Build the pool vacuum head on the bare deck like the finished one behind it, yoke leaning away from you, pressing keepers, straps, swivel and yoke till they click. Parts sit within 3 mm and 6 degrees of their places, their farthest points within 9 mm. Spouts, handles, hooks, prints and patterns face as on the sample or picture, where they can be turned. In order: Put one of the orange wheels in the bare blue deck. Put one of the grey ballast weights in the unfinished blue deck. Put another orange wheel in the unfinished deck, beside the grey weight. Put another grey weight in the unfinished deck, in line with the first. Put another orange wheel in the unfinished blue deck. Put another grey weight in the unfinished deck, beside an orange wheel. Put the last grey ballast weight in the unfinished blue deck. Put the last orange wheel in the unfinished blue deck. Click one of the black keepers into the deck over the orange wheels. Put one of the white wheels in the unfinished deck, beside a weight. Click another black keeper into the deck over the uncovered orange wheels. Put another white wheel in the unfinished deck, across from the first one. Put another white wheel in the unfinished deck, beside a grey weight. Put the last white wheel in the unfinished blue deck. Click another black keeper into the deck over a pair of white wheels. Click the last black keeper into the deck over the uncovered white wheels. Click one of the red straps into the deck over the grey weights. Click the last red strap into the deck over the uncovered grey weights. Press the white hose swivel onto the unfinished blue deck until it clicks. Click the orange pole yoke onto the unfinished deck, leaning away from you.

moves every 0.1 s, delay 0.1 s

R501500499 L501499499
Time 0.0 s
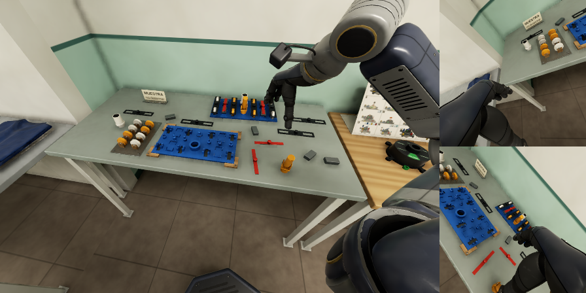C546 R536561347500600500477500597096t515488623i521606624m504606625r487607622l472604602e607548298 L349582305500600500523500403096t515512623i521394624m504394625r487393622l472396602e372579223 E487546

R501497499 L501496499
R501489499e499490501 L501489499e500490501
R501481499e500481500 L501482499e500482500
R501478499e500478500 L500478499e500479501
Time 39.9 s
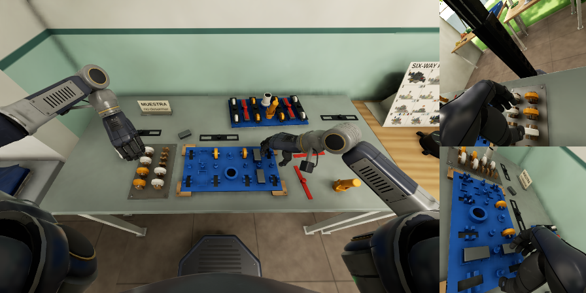C555 R547628332498600502426497567055t515512624i522582626m504581625r488582622l472584610e616590255 L419617330500600500452500588040t515481624i521426626m503426626r487425621l473423609e381555286 E500555

R516499518500534500500 L506508486500533500500e509493512
R516500518499534500500 L505514488500527500500e507504510
R516499519499535500500 L504518491499520500500e505507507
R515499519500535500500 L502517495500512500500e504508506
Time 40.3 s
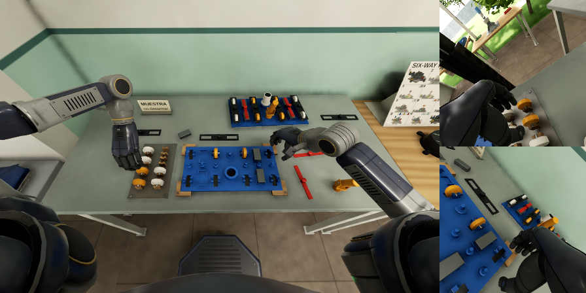C555 R554628340499600502469498595055t515512624i522582626m504581625r488582622l472584610e613594256 L421622325500600500496500600040t515481624i521426626m503426626r487425621l473423609e384550291 E500555

R515500519500534499500 L500514498500504500500e502506503
R516500518499534499500 L500508498e502504503
R516500518499534500500
R516500519500534500500 L500499499
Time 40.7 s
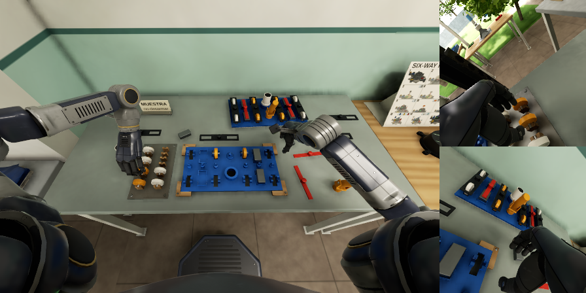C555 R561628349500600501522499598055t515512624i522582626m504581625r488582622l472584610e608599265 L422627324500600500503500600040t515481624i521426626m503426626r487425621l473423609e386553293 E500555

R516500518500534500500
R516501518500534500500
R516502518500534500500e483496533
R516503518500533500500e483493533
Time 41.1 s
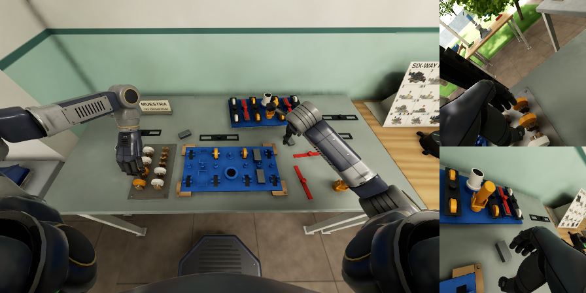C555 R568629358500600501568500574055t515512624i522582626m504581625r488582622l472584610e600601278 L422627324500600500502500600040t515481624i521426626m503426626r487425621l473423609e386553292 E500555

R515504518500532500500e481494530
R513506515500528500500e481495525
R510509511500522500500e484497518
R507510507500514500500e489499511
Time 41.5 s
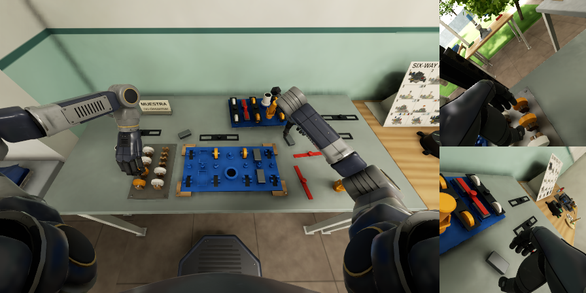C555 R575631365500600500593500536055t515512624i522582626m504581625r488582622l472584610e593598290 L422627324500600500502500600040t515481624i521426626m503426626r487425621l473423609e386553292 E500555

R504509503500507500500
R502505500500503500500
hold
R500500499
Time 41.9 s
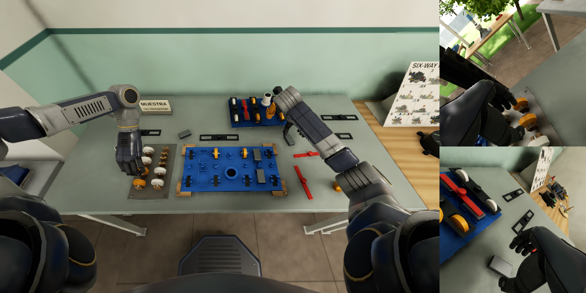C555 R576634367500600500597500526055t515512624i522582626m504581625r488582622l472584610e589598293 L422627324500600500502500600040t515481624i521426626m503426626r487425621l473423609e386553292 E500555

hold
L500500499t500497501i500505500m501505500r500503500l500504500
L500502499t500496501i500506500m501506500r500504500l500505500
L500505500t500496500i500506500m500506500r500504500l500505500
L499509500t500494500i500506500m500506500r500504500l500505500
L499512500t500495500i500506500m500506500r500504500l500505500
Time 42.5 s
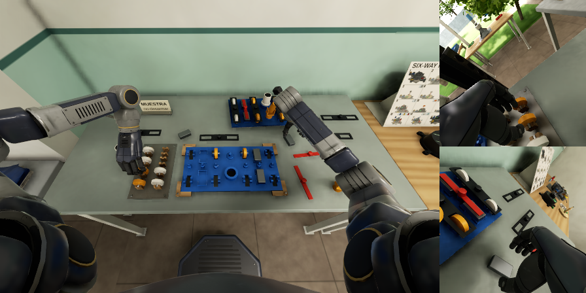C555 R576635367500600500597500526055t515512624i522582626m504581625r488582622l472584610e589598293 L422628324500600500502500600031t515477625i521432626m504431626r487429621l473428609e386554292 E500555

L499514500t500495500i500506500m500506500r500504500l500505500
L500515500t500495500i500506500m500506500r500504500l500505500
L501513499t500495500i500506500m500506500r500504500l500505500
L500509499t500495500i500506500m500506500r500504500l500505500
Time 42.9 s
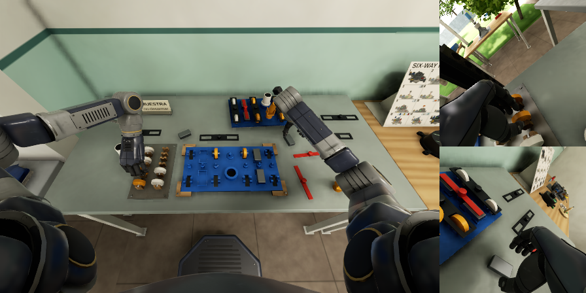C555 R576635367500600500596500526055t515512624i522582626m504581625r488582622l472584610e589598293 L421635324500600499502501600017t515471625i521439626m504439626r487434621l472434609e386558293 E500555

L500505499t500495500i500502500m500501500r500504500l500505500
Lt500496499i499504499m500502499r500507500l500508500
Lt501488496i499508497m500504498r500511500l500508500
Lt501481493i499512495m500507497
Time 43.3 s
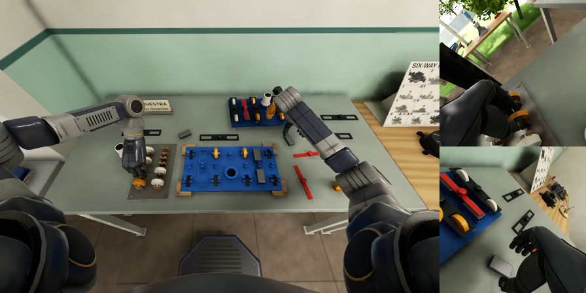C555 R576635367500600500596500526055t515512624i522582626m504581625r488582622l472584610e589598293 L421637324500600500502500600011t515468625i521442626m504442626r487439621l472441609e386559294 E500555

Lt502479492i499514495
L500499499r500502500
L500495499t502481493m501507497e500495500
L501488499e499491499
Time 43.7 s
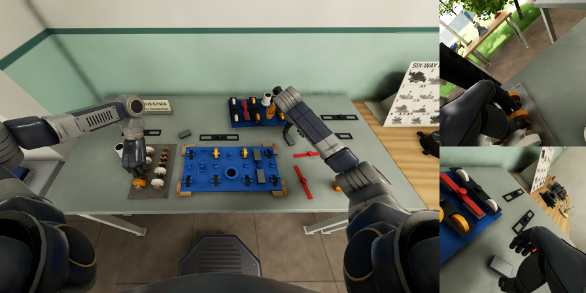C555 R576635367500600500596500526055t515512624i522582626m504581625r488582622l472584610e589598293 L421637324500600500502500600008t515466624i521442626m504442626r487448621l472447609e386559293 E500555

L504478499501498500500e499488500
Re500501501 L510470498500494500500e499486498
Re500500501 L523468496500486500500e500489500
L537472494500477500500e501495501
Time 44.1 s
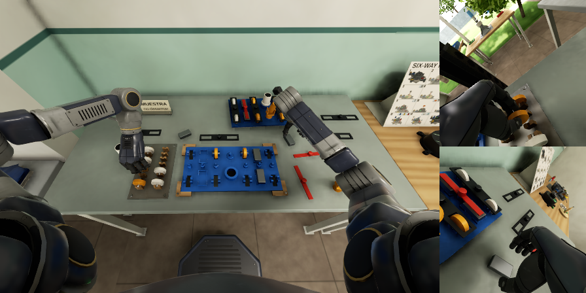C555 R576635367500600500596500526055t515512624i522582626m504581625r488582622l472584610e590598293 L422630324500600500500500600008t515466624i521442626m504442626r487449621l472447609e386554293 E500555

L546481493499471499500e501498501
L550489492499468499500e500502500
L552495492499467499500e500507500
L552499492499468499500e500508501
